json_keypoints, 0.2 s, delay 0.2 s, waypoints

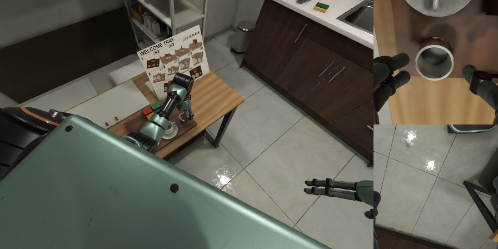R 315 -326 340, 0 0 -100, 0 100 0, 126, tips 0 -75 146, 12 74 147, -12 74 147. L 505 251 85, -1 0 -100, 45 89 0, 61, tips 0 40 145, 12 -38 147, -12 -38 147. Base. Camera 111 28 802, 42 22 -88, 46 -89 0
{"right": {"points": [315.0, -326.4, 459.7, 314.6, -399.3, 339.6, 314.6, -253.2, 339.8], "thumb": [0.0, -74.9, 145.6], "index": [11.5, 73.6, 146.7], "middle": [-11.5, 73.6, 146.7]}, "left": {"points": [506.6, 251.1, 205.3, 523.2, 287.3, 85.2, 486.9, 215.3, 85.5], "thumb": [0.0, 39.6, 145.5], "index": [11.5, -38.2, 146.8], "middle": [-11.5, -38.2, 146.7]}, "base": [0.0, 0.0, 0.000]}

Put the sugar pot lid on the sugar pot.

{"right": {"points": [314.5, -325.7, 460.0, 314.3, -398.7, 340.0, 314.3, -252.6, 340.0]}, "left": {"points": [478.5, 327.3, 225.3, 482.9, 352.4, 105.2, 471.7, 301.5, 105.5], "thumb": [0.0, 25.7, 145.5], "index": [11.5, -26.0, 146.8], "middle": [-11.5, -26.1, 146.8]}, "base": [0.6, 0.7, 0.001]}
